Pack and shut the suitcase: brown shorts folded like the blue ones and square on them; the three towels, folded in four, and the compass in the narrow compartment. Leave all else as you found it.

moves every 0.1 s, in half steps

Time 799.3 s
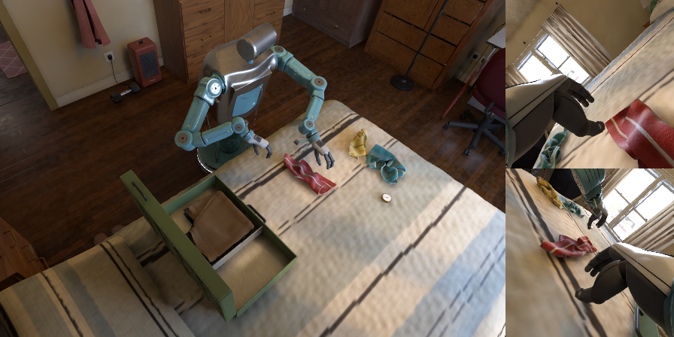C552 R537825524518598493592480467040t515519624i521574626m504574625e437806525 L618822509530588462446548569043t515482624i521424625m504423625e611779613

R514496505502472504500 L513474531506508504500t500496500i500503500
R516494505500470502500 L514472533508508504500t500490499i500507499m500504499
R516494505500470502500 L512470533508508504500t500499500i500502500m500501500
R516494505502468504500 L512470533506508506500i500499500m500501500
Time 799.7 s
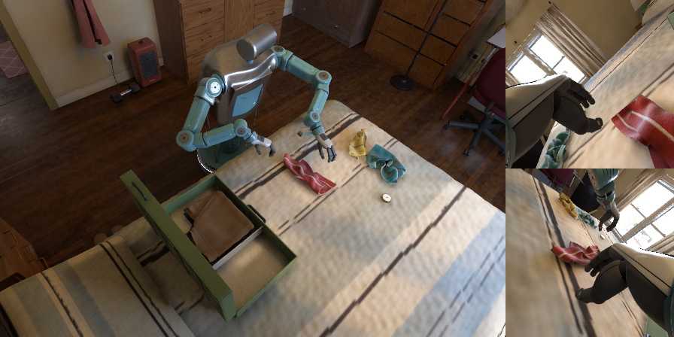C552 R540824526517598497598483488040t515519624i521574626m504574625e440803522 L621816516525590465449543574035t515477624i521429625m504426625e617774620

R516494505502468504500 L512470533506508506500
R516494505502470504500 L512472533508508506500e522468533
R516496507500470504500 L512474533508508504500e518466531
R522500509498470504500 L506484540508510504500
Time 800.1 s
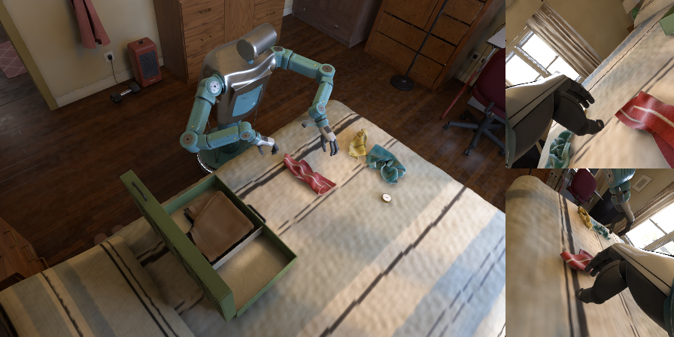C552 R544823527514599501598486511040t515519624i521574626m504574625e445802520 L623810523520593468452538579039t515480624i521426625m504426625e622768628

R527504511496472504500 L500496550510510504500
R529508511496474506500 L497506556510510504500
R530508509496474506500 L495508556510510504500
R529506511496474504500 L493508556510512504500
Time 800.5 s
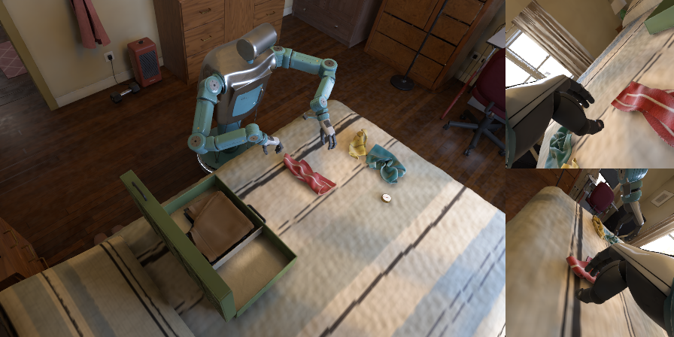C552 R550824529510599501595490530040t515519624i521574626m504574625e455803518 L622811535515595473458531585039t515480624i521426625m504426625e627766638

R529506511494474504500 L493506556510512504500
R529506511494474504500 L495506556510510504500
R529508511496474504500 L495508556510510504500
R529508511496474504500 L495508554512512507500e508486544
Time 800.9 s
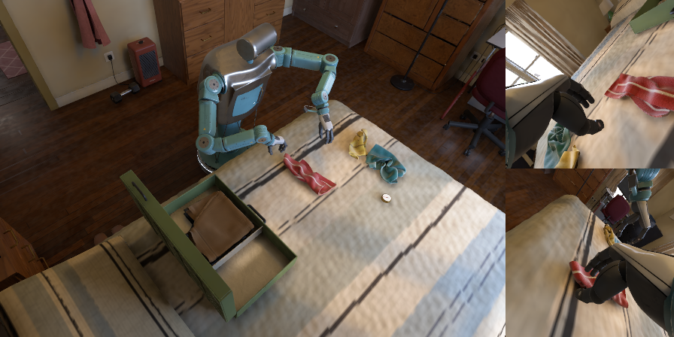C552 R556826532508600499587494548040t515519624i521574626m504574625e465803517 L620813548510597478464524590039t515480624i521426625m504426625e629765648

R529506511494474504500 L495506554512512507500e508484548
R529506511494474504500 L495506556510510504500e506488548
R527508511496474504500 L495508554510510504500
R524506509496478502500 L496506544508508504500
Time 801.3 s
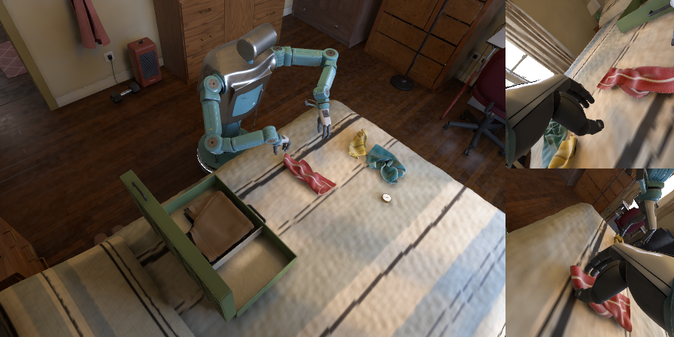C552 R561827534505600496578498563040t515519624i521574626m504574625e475802518 L619814558505599484470517594039t515480624i521426625m504426625e631762658

R518504507496484502500 L496504534506506502500
L497502518
L500502506502502500500
R500502500500500500500
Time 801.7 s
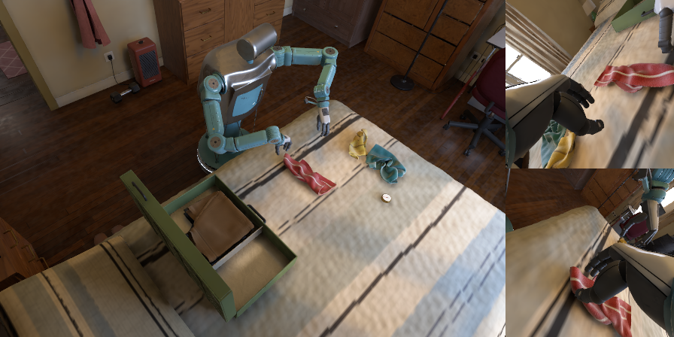C552 R564827534505600495573500568040t515519624i521574626m504574625e479802518 L619815563504599486473514595039t515480624i521426625m504426625e631762662

hold
Rt500502500i500498500m500498500
R504504502500498502500t500504499i500496499
R510508506498494502500t500502500i500498500m500498500
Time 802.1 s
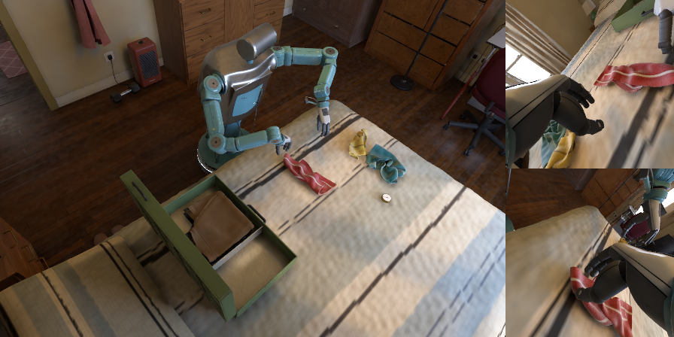C552 R564828535504600495572500569035t515522624i521571625m504573625e479802518 L619815562504599487473514595039t515480624i521426625m504426625e631762662

R517514513498490502500
R523516515496488502500i500501500
R523518517496486502500
R523518517498486502500
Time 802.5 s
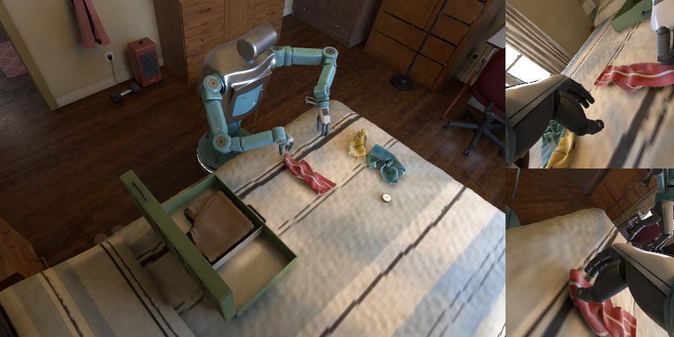C552 R569832538503600493565503576036t515521624i521572625m504572625e485802520 L619815562504599487473514595039t515480624i521426625m504426625e631762662

R523518517498488502500
R523520517496488502500
R523520517496486502500
R523518515496486502500
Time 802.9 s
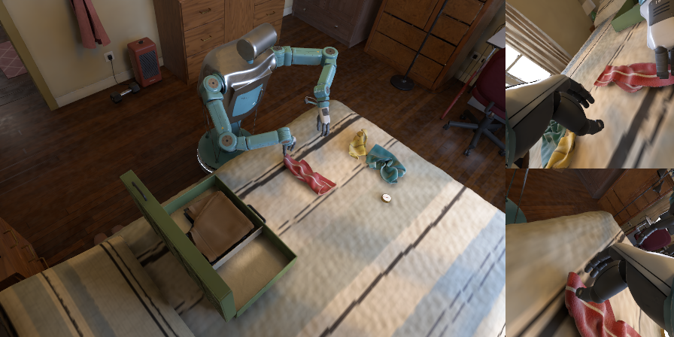C552 R573835541502600491559506581036t515521624i521572625m504572625e492802523 L619815562504599487473514595039t515480624i521426625m504426625e631762662

R517520513498490502500
R512524509498494502500
R506530506
R502534502
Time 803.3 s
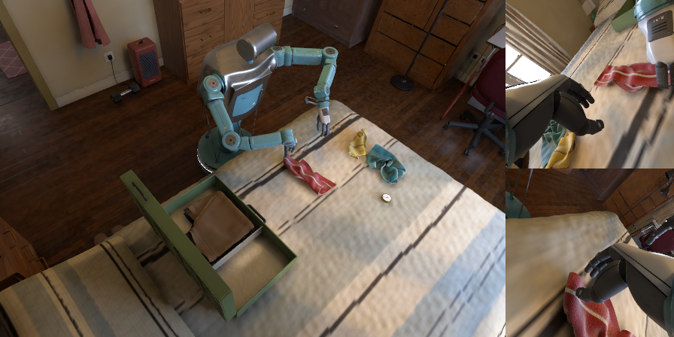C552 R576841543501599490554508584036t515521624i521572625m504572625e495803525 L619815562504599487473514595039t515480624i521426625m504426625e631762662

R500534500
R500532500
R500528500
R500520500
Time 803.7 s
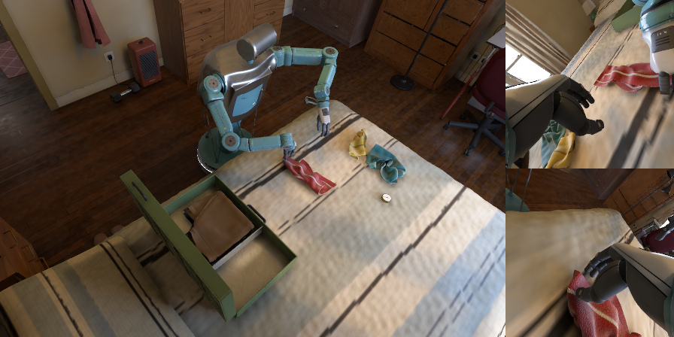C552 R576848543502599490554508584036t515521624i521572625m504572625e495806526 L619815562504599487473514595039t515480624i521426625m504426625e631762662

R500512500
hold
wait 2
R500502500
R500506500
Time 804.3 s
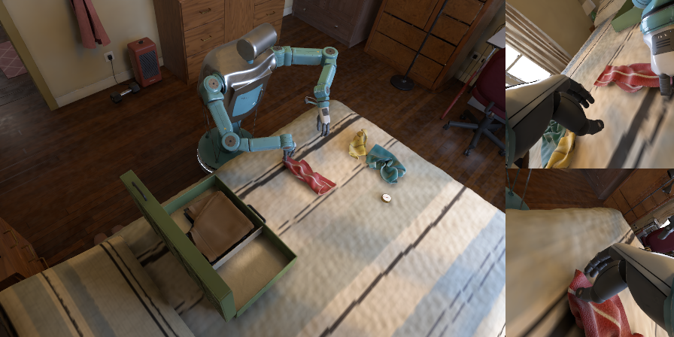C552 R576849543502599490554508584036t515521624i521572625m504572625e495806527 L619815562504599487473514595039t515480624i521426625m504426625e631762662

R500506500
Rt500501500
R500502500
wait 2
R500504500
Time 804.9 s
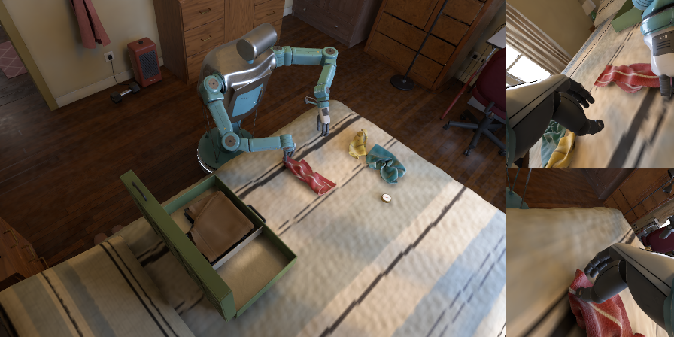C552 R576850543502599490554508584036t515521624i521572625m504572625e495807527 L619815562504599487473514595039t515480624i521426625m504426625e631762662

hold
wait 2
Rt500506500i500496500m500495500
hold
Ri500496500m500495500
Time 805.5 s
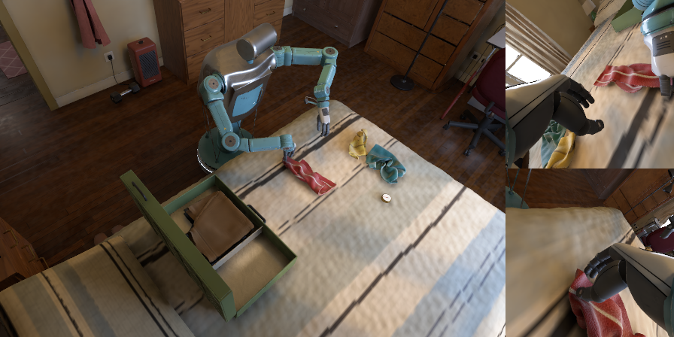C552 R576850543502599490554508584031t515523625i521569625m504569625e495807527 L619815562504599487473514595039t515480624i521426625m504426625e631762662

Rt500507500i500496500m500495500
Rt500502499i500496500m500495500
Ri500496500m500495500
Ri500496500m500495500
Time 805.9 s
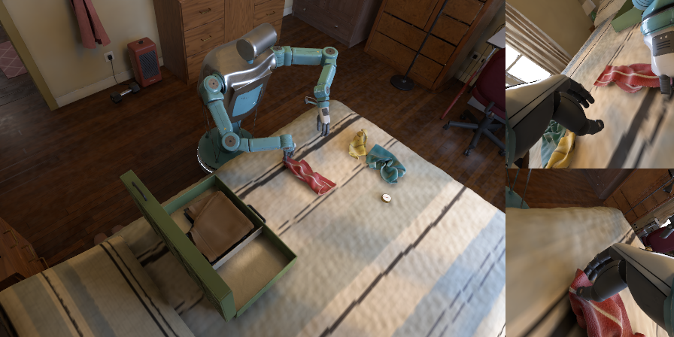C552 R576850543502599490554508584025t515523625i521564625m504563625e495807527 L619815562504599487473514595039t515480624i521426625m504426625e631762662

Ri500496500m500495500
Rt501501500i500496500m500494500
Ri500495500m500494500
R500504500i500495500m500494499
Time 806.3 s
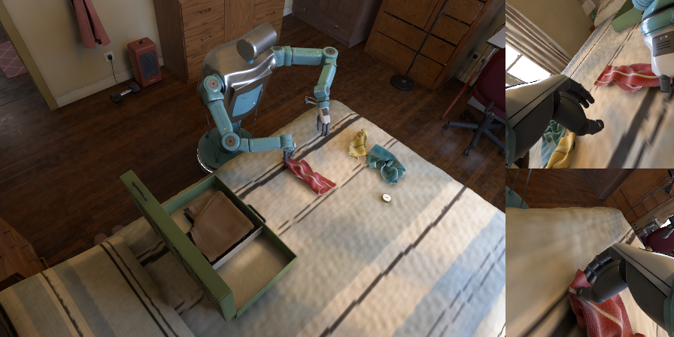C552 R576850543502599490554508584020t515523624i521560625m504557626e495807527 L619815563504599487473514595039t515480624i521426625m504426625e631762662

R500504500i500495500m500494499
Ri500495500m500494499
Ri500495500m500494500 L500500500
Ri500495500m500494500
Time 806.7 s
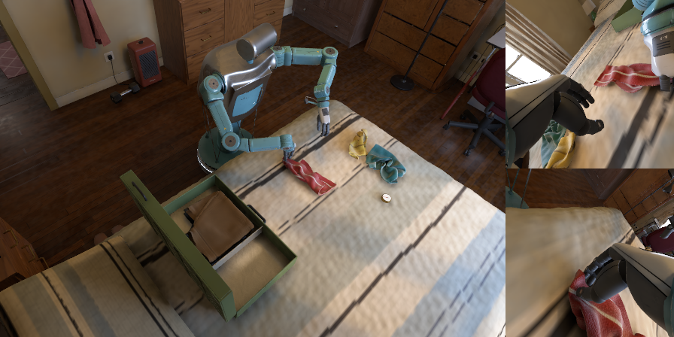C552 R576850543502599490554508584015t515522625i521554626m504551626e495807527 L619815563504599487473514595039t515480624i521426625m504426625e631762662

Ri500494500
Ri500494499
Rt501510498m500497498
Rt501516497i499493497m501495497
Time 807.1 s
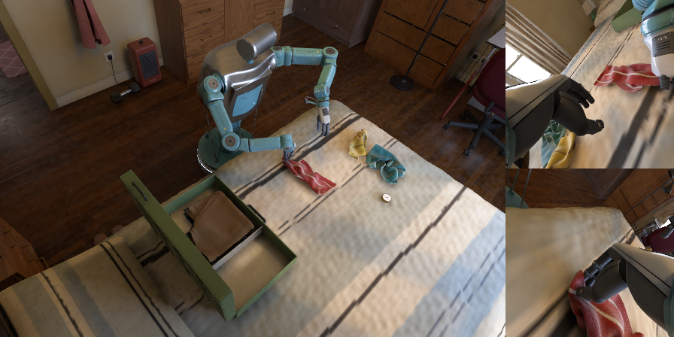C552 R576850543502599490554508584010t515523624i521547625m504547626e495807527 L619815563504599487473514595039t515480624i521426625m504426625e631762662

Rt502521496i499492497m501494497
Rt502517496
Rt502515496
Rt502516496i498491496
hold
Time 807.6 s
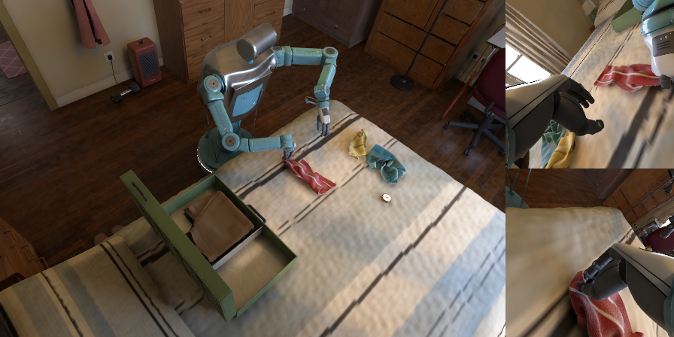C552 R576850543502599490554508584000t515531624i522545624m505544624e495807527 L619815563504599487473514595039t515480624i521426625m504426625e631762662

hold
Rt502516495
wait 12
R498496498502500498500
R496488496506500496500
R492478494508502496500 L498500498
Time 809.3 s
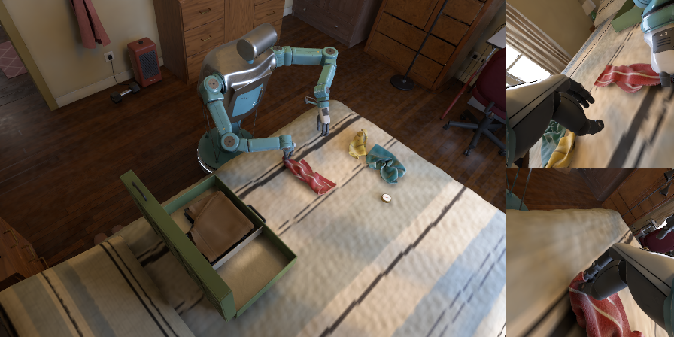C552 R575848543503600492555505584000t515532624i522545624m505544624e494807527 L619815563504599487473514595039t515480624i521426625m504426625e631762662

R490470492508504494500
R490466492510504495500 L498500498
R490464492510504495500 L498500498
R490464492510506496500 L498500498
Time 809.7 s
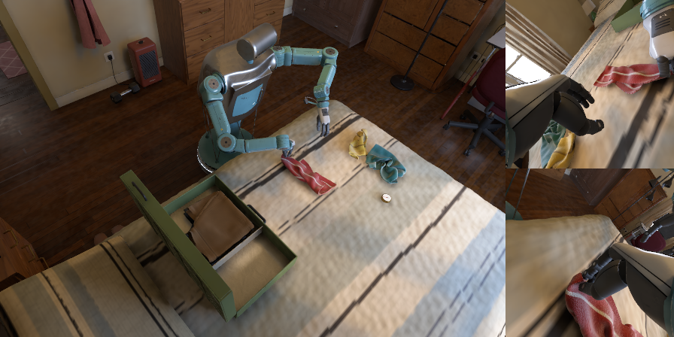C552 R574842541507600498557498582000t515532624i522545624m505544624e490806524 L618815562504599487473514595039t515480624i521426625m504426625e631762662

R488466491510506495500 L498500498
R487470489510506495500 L496502498
R485474485510506495500 L496502498
R481478483512508495500 L494502498
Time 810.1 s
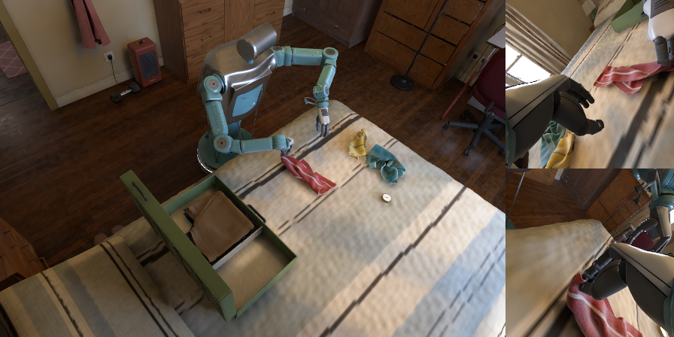C552 R571835539511599505560490579000t515532624i522545624m505544624e486806523 L618815562504599487473514595039t515480624i521426625m504426625e631762661

R475482481512510495500 L494502500
R473484479512510495500 L492502500
R475484479512510495500 L494502498
R475484477512512495500 L494504498
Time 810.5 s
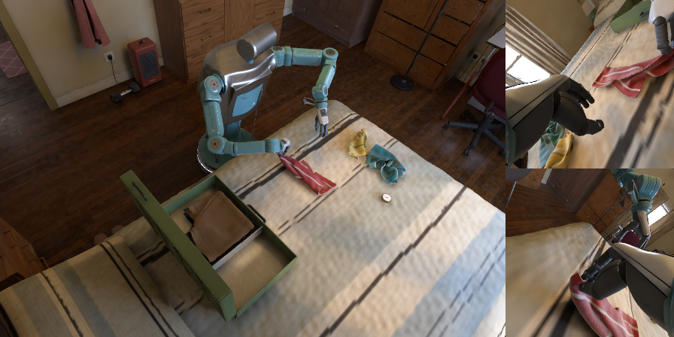C552 R566831535515598513565480573000t515532624i522545624m505544624e478807521 L616816561504599487473514595039t515480624i521426625m504426625e631763660

R475484477512512495500 L494504498
R475490479510512493500 L492502498
R473496479510512493500 L492504498
R473506479510514493500 L492506498
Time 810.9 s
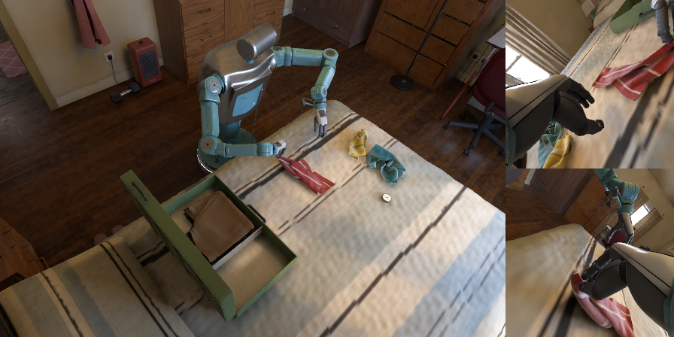C552 R560829530523595520571470564000t515532624i522545624m505544624e470809521 L615817561504599486473514595039t515480624i521426625m504426625e631763659

R473514479508514490500 L492506498
R473516479506514490500 L492506496
R473518479508516490500 L490506496
R473518479508516490500 L490506496
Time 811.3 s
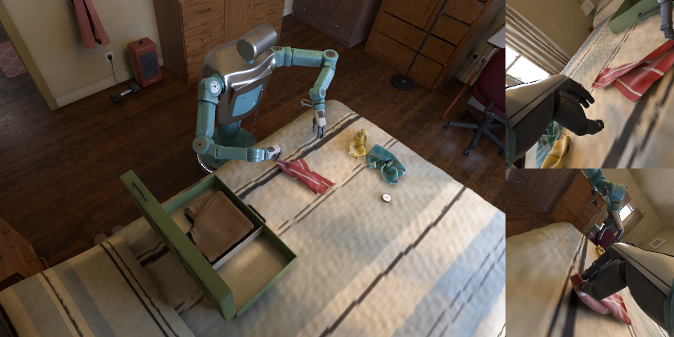C552 R555832526531593522575462555000t515532624i522545624m505544624e460812523 L613818560504599487473514595039t515480624i521426625m504426625e631764658

R475518481506516490500 L490506496
R479522483506514490500 L488508495
R483528485506512490500 L488510495
R485532487504512492500e469510516 L488510493
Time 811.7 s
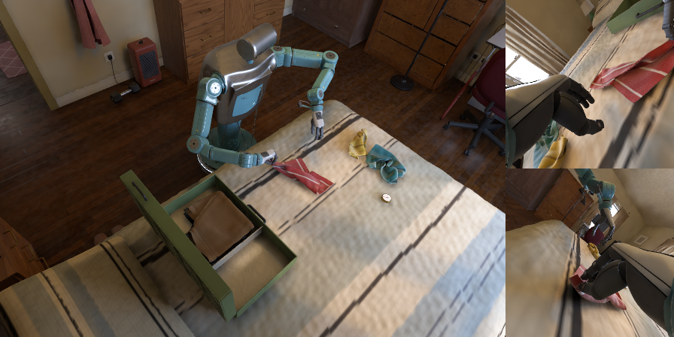C552 R551836523540589523577454545000t515532624i522545624m505544624e452815527 L611819559504599487473514595039t515480624i521426625m504426625e630765656

R485534489502512492500 L486510493
R486534491504512492500 L486510493
R486532491504512492500 L488510493
R490528492502508494500 L490508494
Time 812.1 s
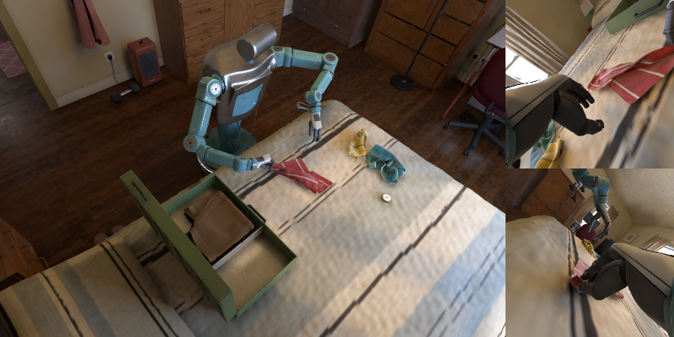C552 R548844520547585521578448536000t515532624i522545624m505544624e446818532 L608822558504599487473514595039t515480624i521426625m504426625e630766654

R492520494502506496500 L492506496
R496512498 L496504498
R498504500 L498502500
hold
hold
